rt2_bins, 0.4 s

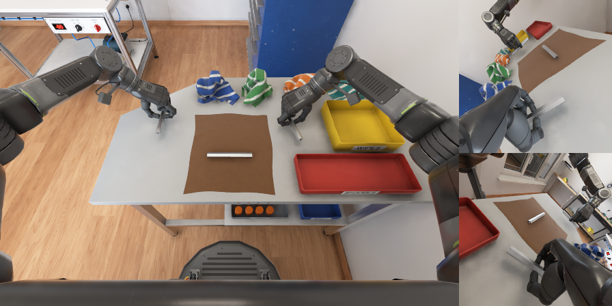R 527 -200 34, 0 0 -100, -26 97 0, 5, tips 18 32 107, 18 60 108, 6 44 63, -10 43 56, -22 42 51. L 555 224 32, 0 0 -100, -3 100 0, 4, tips 18 -33 106, 19 -59 107, 6 -45 63, -10 -42 56, -22 -41 51. Base. Head 0 55. Camera 91 0 554, 53 0 -85, 0 -100 0

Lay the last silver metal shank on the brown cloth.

0 118 147 135 129 129 88 255 128 128 128 128 128 128 128 128 128 128 128 128 128 128 128 118 133 131 128 127 154 255 128 128 128 128 128 128 128 128 128 128 128 128 128 128 128 128 128 128 128 128
